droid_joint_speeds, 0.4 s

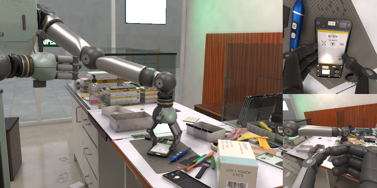R joints 9 39 3 117 -60 18 140, 517 -124 332, 34 94 -7, 94 -34 -1, 0, tips 0 0 145, 23 11 108, 0 12 108, -23 11 108. L joints 56 -6 -6 28 -12 -84 21, 720 128 29, -1 1 -100, -100 -1 1, 54, tips 0 37 145, 23 -35 146, 0 -35 146, -23 -35 147. Torso joints 747. Camera 1013 -813 417, -37 91 -20, 92 38 1

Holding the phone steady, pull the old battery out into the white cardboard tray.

[0.00, 0.00, 0.00, 0.00, 0.00, 0.00, 0.00, 1.00, 0.000, 0.000, 0.000, 0.000, 0.000, 0.000, 0.000, 0.000, 0.000, 0.000, 0.000, 0.000, -0.05, 0.00, 0.02, 0.15, -0.03, -0.11, 0.02, 0.69, 0.000, -0.008, -0.003, 0.000, 0.004, -0.001, 0.000, 0.006, -0.002, 0.000, 0.006, -0.002, 0.000]
